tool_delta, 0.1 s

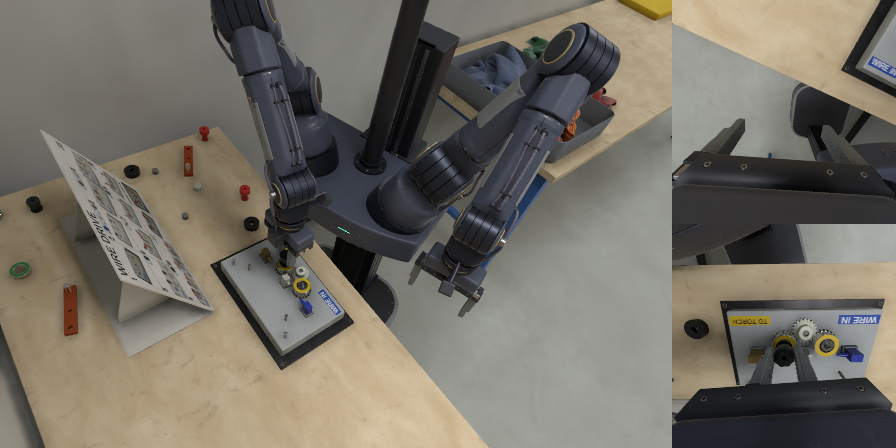R 11 849 596, 0 100 0, 66 0 -75, 28. L 334 796 492, 0 100 0, -83 0 56, 110. Base. Camera 1791, 11 77 63, 99 -15 0

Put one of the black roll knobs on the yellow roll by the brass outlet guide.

R500500501500500556487 L500500500 B500500500
